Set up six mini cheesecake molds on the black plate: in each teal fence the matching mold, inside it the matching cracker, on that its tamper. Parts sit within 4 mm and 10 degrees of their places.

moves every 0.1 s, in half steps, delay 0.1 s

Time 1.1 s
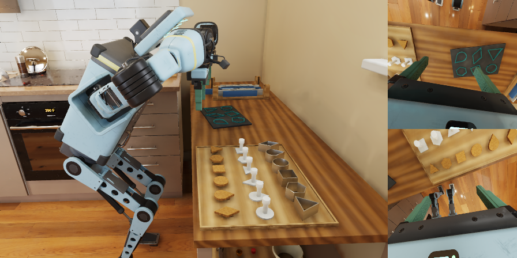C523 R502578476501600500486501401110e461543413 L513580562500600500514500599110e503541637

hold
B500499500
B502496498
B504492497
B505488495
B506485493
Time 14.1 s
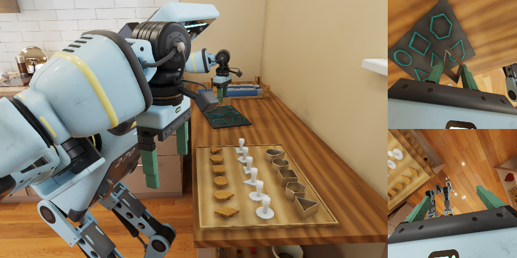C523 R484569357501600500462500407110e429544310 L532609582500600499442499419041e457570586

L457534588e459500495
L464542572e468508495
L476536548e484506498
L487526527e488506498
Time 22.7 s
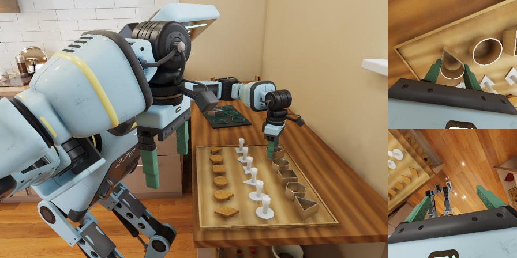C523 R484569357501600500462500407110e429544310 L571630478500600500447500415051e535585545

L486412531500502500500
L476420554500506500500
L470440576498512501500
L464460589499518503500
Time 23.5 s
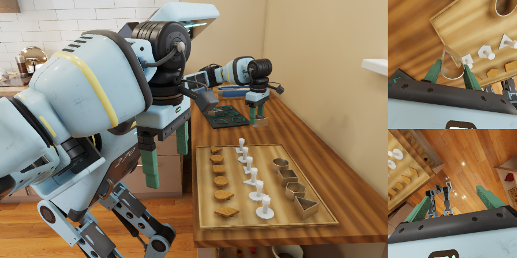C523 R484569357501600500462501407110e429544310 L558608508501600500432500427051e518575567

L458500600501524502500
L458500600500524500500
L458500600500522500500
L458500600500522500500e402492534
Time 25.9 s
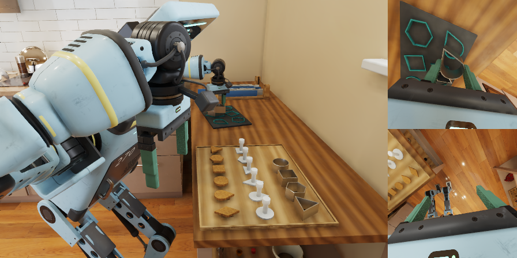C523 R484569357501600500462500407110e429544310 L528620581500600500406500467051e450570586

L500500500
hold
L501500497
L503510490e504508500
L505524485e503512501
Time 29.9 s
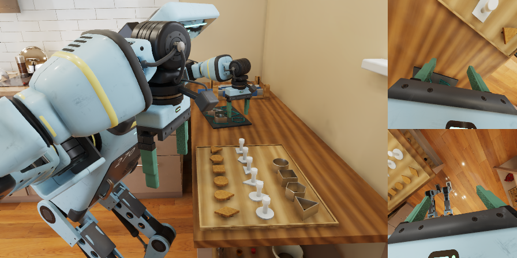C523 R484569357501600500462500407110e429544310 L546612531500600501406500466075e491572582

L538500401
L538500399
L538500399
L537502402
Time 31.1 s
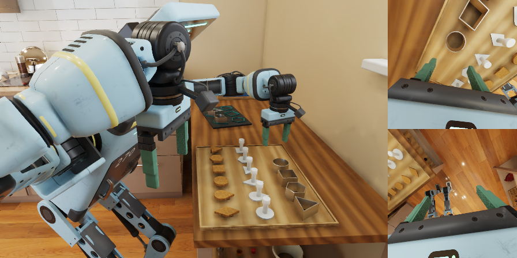C523 R484569357501600500462500407110e429544310 L570616466499600501406499466075e540578535

L511522474
L505512490
hold
L500500500
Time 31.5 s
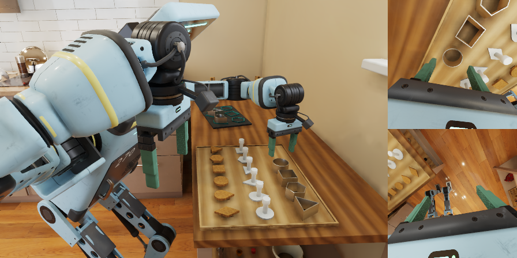C523 R484569357501600500462500407110e429544310 L573621459499600501406500466075e542580529

hold
hold
L501512497499500498494
L501528497
L501548497
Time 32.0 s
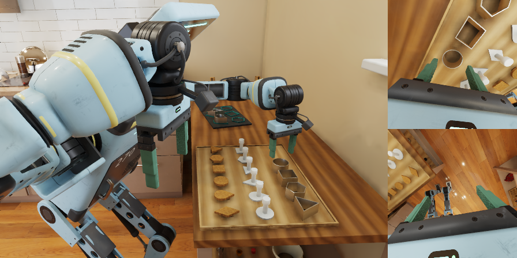C523 R484569357501600500462500407110e429544310 L573623459500600500406500466069e542581529

L499558498
L500550500
L500532500
L500514500
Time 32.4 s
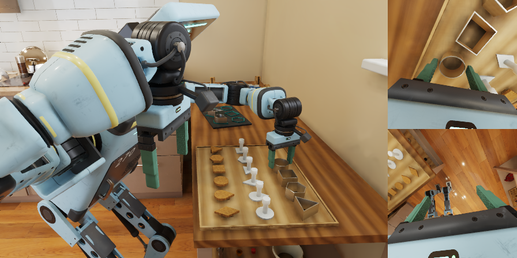C523 R484569357501600500462500407110e429544310 L573634458500600500406500466069e542586529

hold
hold
L500500500500500500479
hold
hold
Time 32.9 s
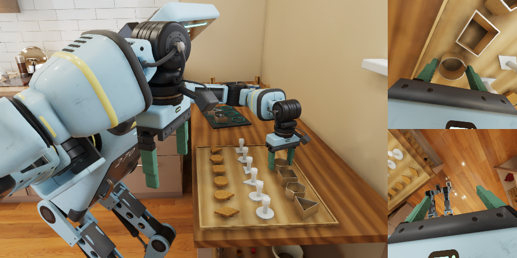C523 R484569357501600500462500407110e429544310 L573634458500600500406500466058e542586529

hold
hold
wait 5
L501486497
L500468500
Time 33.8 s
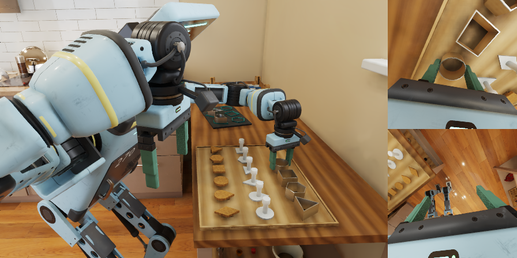C523 R484569357501600500462500407110e429544310 L573634458500600500406500466057e542586529

L500440504e503466503
L498418516
L494410539
L489420565
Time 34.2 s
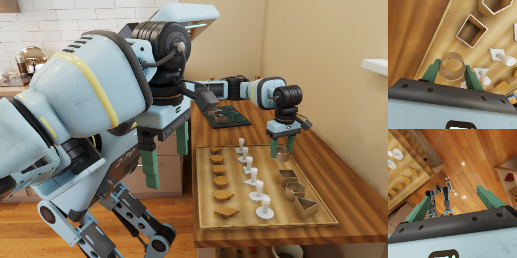C523 R484569357501600500462500407110e429544310 L572620461501600500406501467057e542581530

L485440588501498502500
L484462601
L482482608501500502500
L483494610
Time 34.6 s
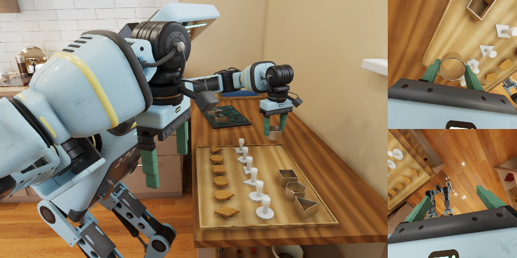C523 R484569357501600500462501407110e429544310 L569609480501600500406501466057e536576544

L480498609
L480498609
L481500611
L483500610
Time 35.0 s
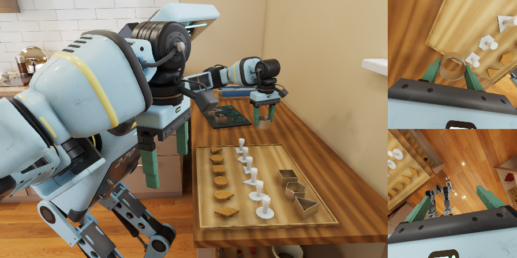C523 R484569357501600500462501407110e429544310 L565608504500600500406500466057e523575562

L481500611
L481500611
L483498610
L483500610
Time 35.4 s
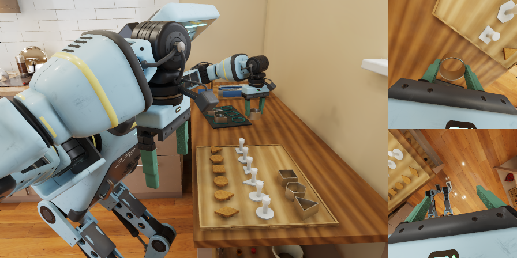C523 R484569357501600500462501407110e429544310 L561608528500600500406500466057e506574575

L481500611
L481500611
L481500611e440496522
L479500611e448502516
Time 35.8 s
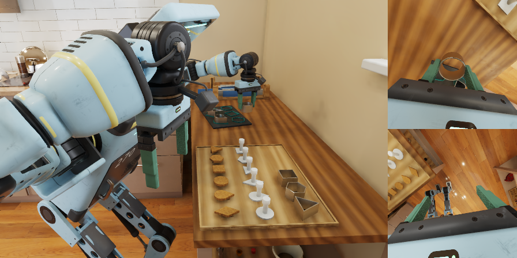C523 R484569357501600500462501407110e429544310 L558609552500600500406500466057e490571582

L481498611
L481500611503500501500
L481500611
L481500611
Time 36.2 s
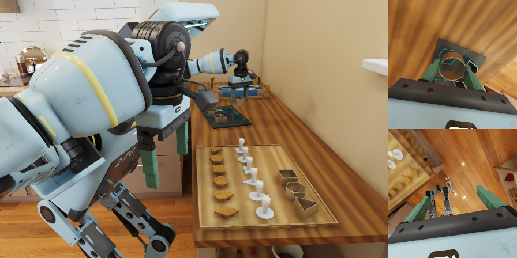C523 R484569357501600500462500407110e429544310 L554608576500600500406500466057e480571585

L481500611
L480498609e490502502
L480500609e498504501
L480504609e506500500
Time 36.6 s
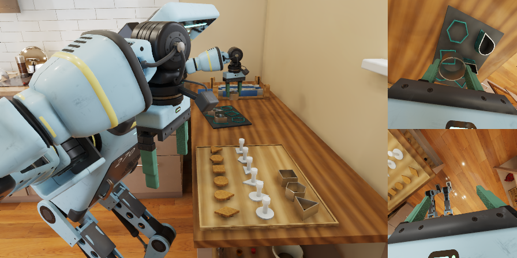C523 R484569357501600500462501407110e429544310 L550608599500600500406500466057e475570586

L482512608e516498498
L483522605e529502497
L485536594503500501500
L488544578
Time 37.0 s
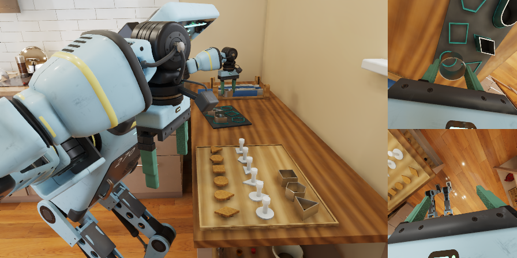C523 R484569357501600500462500407110e429544310 L546612622500600499406500466057e478571585

L493538552
L496526529
L500516511
L501512502
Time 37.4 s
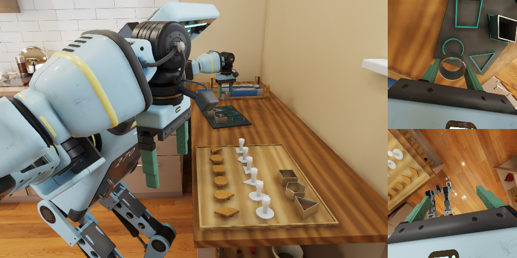C523 R484569357501600500462500407110e429544310 L544619633500600500406500466057e484571584

hold
L502504499
hold
hold
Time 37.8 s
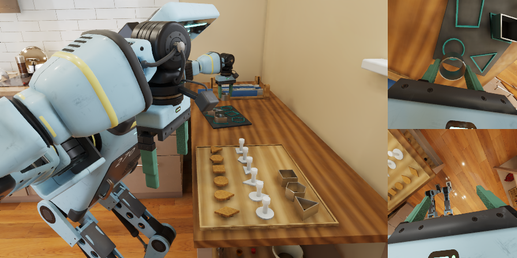C523 R484569357501600500462500407110e429544310 L544621633500600500406500466057e484572584

L500500500
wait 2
L503508492
L508518482
L511532479
L507544480
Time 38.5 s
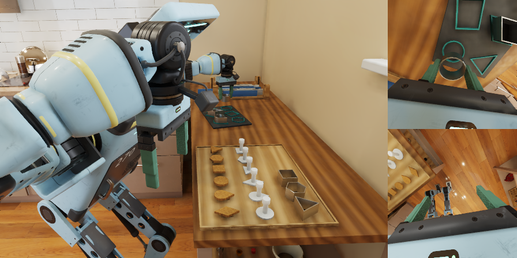C523 R484569357501600500462500407110e429544310 L545623631500600500406500466057e483572584

L504542488
L500534496
L500524500
L500514500
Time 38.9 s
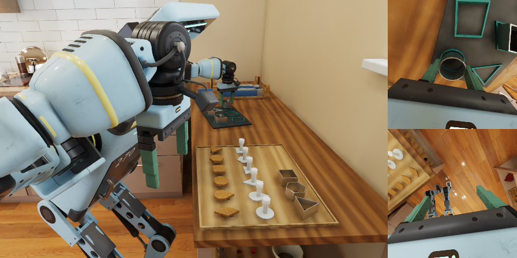C523 R484569357501600500462500407110e429544310 L546632628500600500406500466057e482573585

L500506500
hold
hold
hold
L502500499500500500510
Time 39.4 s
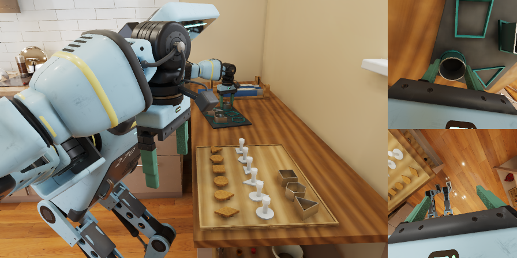C523 R484569357501600500462500407110e429544310 L546634628500600500406500466057e482573585

L502500499500500500509
hold
hold
L498500501
hold
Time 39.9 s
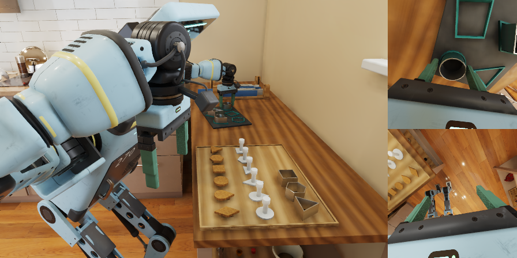C523 R484569357501600500462500407110e429544310 L546634628500600500406500466066e482573585

hold
hold
L500486500
L501468497
L502444488e494496502
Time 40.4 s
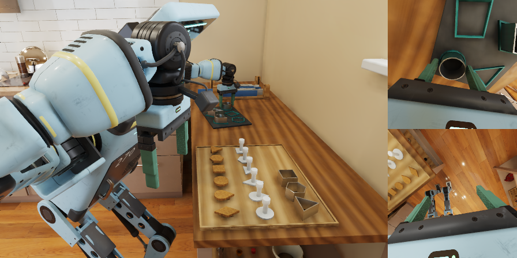C523 R484569357501600500462500407110e429544310 L546631628500600500406500466066e482572585

L504426473e491496504
L509428447e483494505
L512440422500502500503e476494505
L516460404498504501500
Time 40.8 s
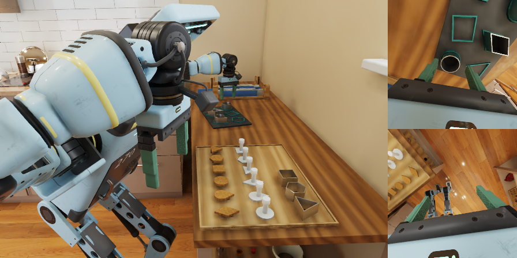C523 R484569357501600500462500407110e429544310 L547619622500600501406500466066e479571585

L516478393498504501500
L517492390498504501500
L516498388498506501500
L517500390497506499500e506506500
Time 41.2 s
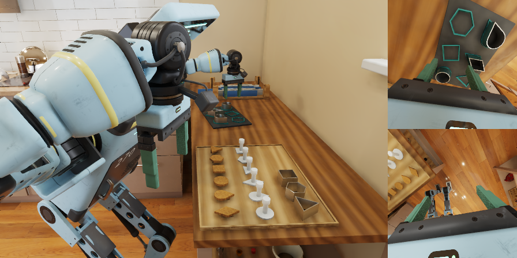C523 R484569357501600500462500407110e429544310 L550612600500600501405500469069e475570586

L517502390497506499500e514510499
L516502388498508501500e520506496
L516502388498508501500e530504495
L517502390498508501500
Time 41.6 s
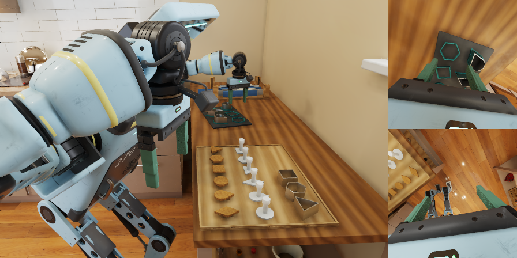C523 R484569357501600500462500407110e429544310 L553612576500600500404500474069e478571585

L519500389499508498500
L517502390500508500500
L517500390498506501500
L515500391498506501500
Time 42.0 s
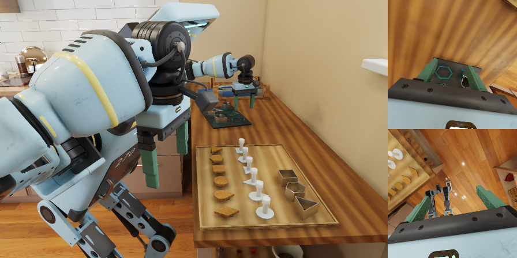C523 R484569357501600500462500407110e429544310 L557612550500600501402500480069e491572582

L515500391498508501500
L515500391498508501500
L517500390500508500500
L517500390499508498500
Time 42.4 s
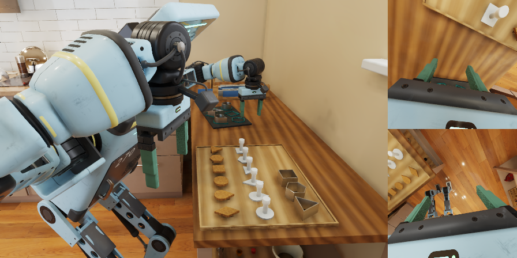C523 R484569357501600500462500407110e429544310 L561612526500600500401500485069e506574575

L515502391499508498500e575502449
L516500393500506500500
L518498392498506501500
L515502391498508501500
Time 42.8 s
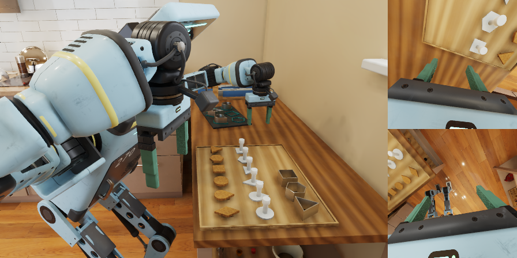C523 R484569357501600500462500407110e429544310 L564612505500600501401500490069e519575566

L516502393500508500500
L515500391499508498500
L515500391499506498500
L515500391500506500500e548496410
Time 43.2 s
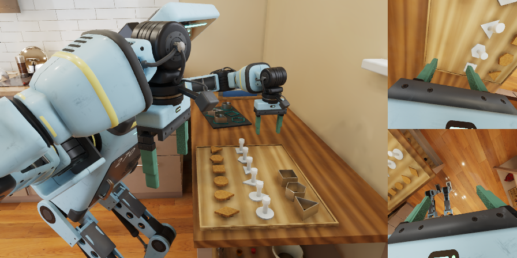C523 R484569357501600500462500407110e429544310 L567612482500600500400500496069e533576549

L518502392e543494408
L516510393499504498500e536498406
L515518395
L514526404
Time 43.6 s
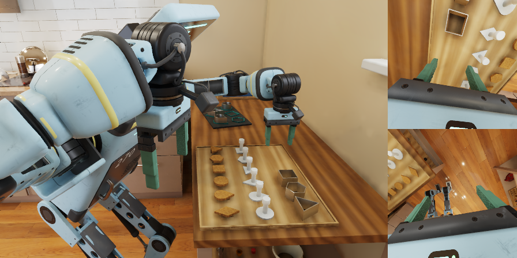C523 R484569357501600500462500407110e429545310 L570614459500600501400500499069e543576529

L512536420
L508532445
L504522471
L502512488
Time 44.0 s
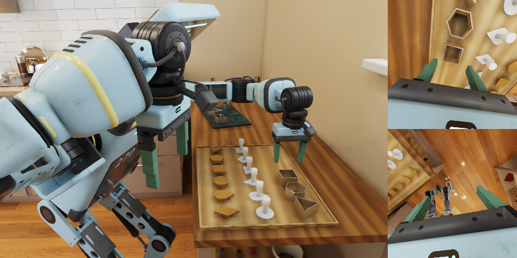C523 R484569357501600500462500407110e429544310 L573620440500600501400500500069e546579511

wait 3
L500500500
hold
hold
L500514500500500500494
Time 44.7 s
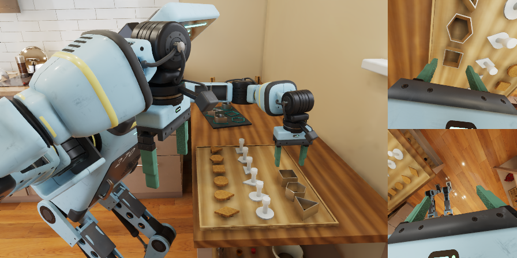C523 R484569357501600500462500407110e429544310 L573621440500600500400500500069e546579511

L500530500
L500548500500502500500
L500556500
L500550500
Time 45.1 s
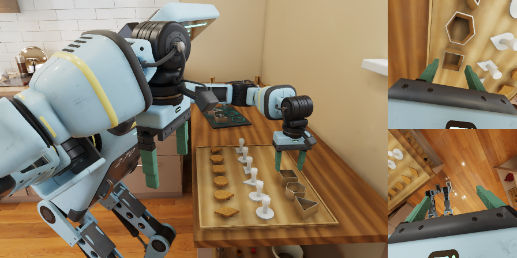C523 R484569357501600500462500407110e429544310 L573627439500600500400500500063e546582511

L500534500
L500516500
L500504500
hold
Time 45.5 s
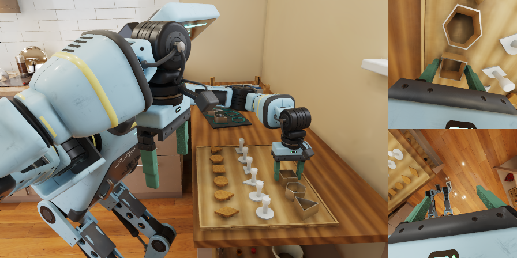C523 R484569357501600500462500407110e429544310 L573635439500600500400500500063e546586512

L500500500500500500479
hold
hold
hold
hold
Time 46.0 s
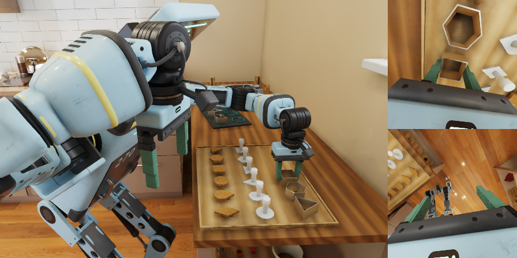C523 R484569357501600500462500407110e429544310 L573635439500600500400500500050e546586512

L500500500500500500491
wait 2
L500486500
L500468500
L500442504
L499422513
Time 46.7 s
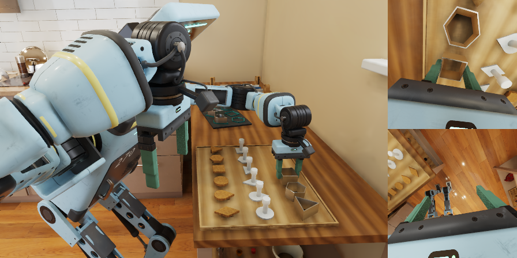C523 R484569357501600500462500407110e429544310 L573632439500600500400500500049e546584512

L494414535501498502500
L491418559
L489438582500496500500e486458574
L488458595500494500500e476460593
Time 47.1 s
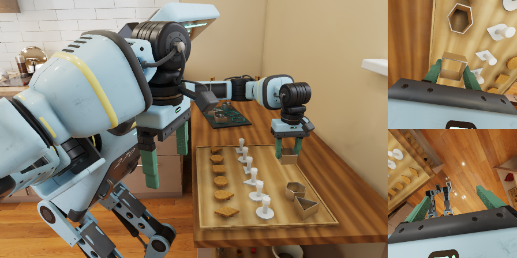C523 R484569357501600500462501407110e429544310 L572614447500600500400500500049e545577518

L485478603501490502500e469478596
L483490605501490502500
L484496607501490502500
L485502609501488502500
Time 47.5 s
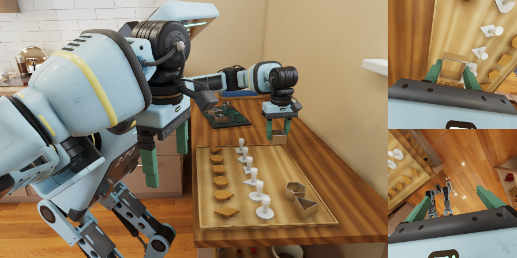C523 R484569357501600500462500407110e429544310 L568608471500600500400500493049e537572543

L484500607500486500500
L484500607500486500500
L484500607501488502500
L484500607501488502500
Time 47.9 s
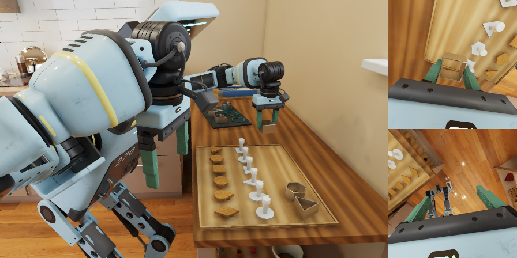C523 R484569357501600500462500407110e429544310 L565608492501600500401500484049e527573557

L484498607500488500500
L484498607500488500500
L484500607500486500500
L484500607502486499500
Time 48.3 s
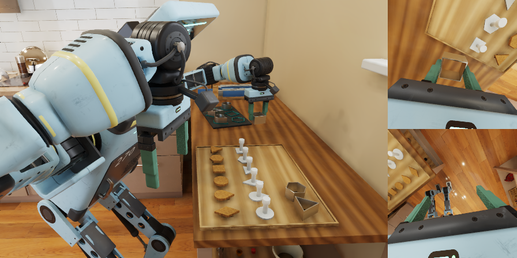C523 R484569357501600500462501407110e429544310 L562608515500600499403500475049e512573571

L484500607503488501500
L486500607501488502500
L484500607500486500500e436502529
L484500607502488499500e439506524
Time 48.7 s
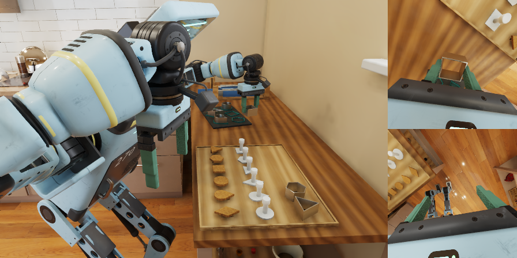C523 R484569357501600500462501407110e429544310 L559608538500600500406500466049e496572580

L484500607502488499500
L484498607500486500500
L482500608501486502500
L484500607503488501500
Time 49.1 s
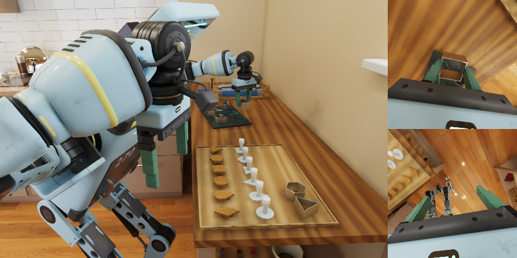C523 R484569357501600500462501407110e429544310 L555608564500600499411500455049e482572585

L484500607502490499500
L484504607500492500500e478502504
L483512605500494500500e486506503
L484522601502496499500e488504503
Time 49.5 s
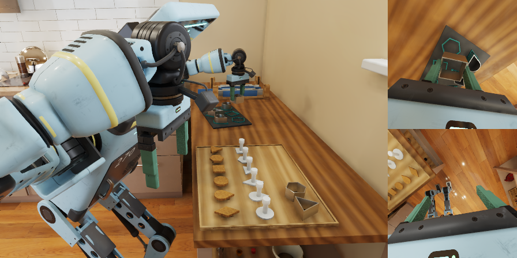C523 R484569357501600500462501407110e429544310 L552609588500600499414499449049e476573586

L486534591
L487540576
L492534550
L496524527
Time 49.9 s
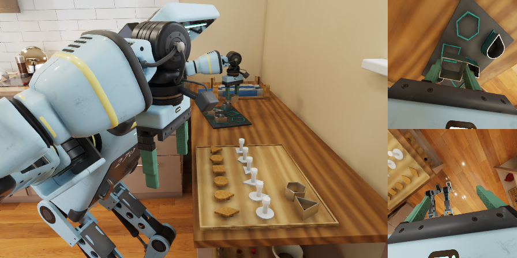C523 R484569357501600500462500407110e429544310 L549616606500600499415500448049e475572586

L500514511
L500510504
L500506500
L500504500
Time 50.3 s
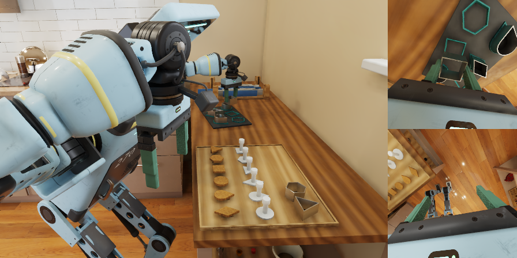C523 R484569357501600500462500407110e429544310 L549619608500600500414500448049e475573586

hold
hold
hold
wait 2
L505510491
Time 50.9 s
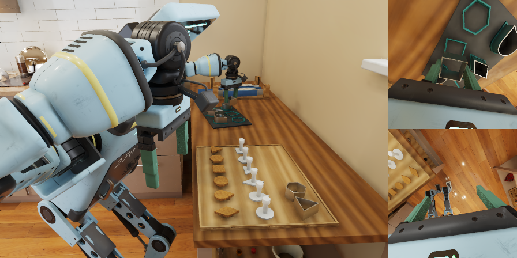C523 R484569357501600500462500407110e429544310 L549620608500600500415500448049e475573586

L509524484
L509538479
L507546480
L504546488e503512501
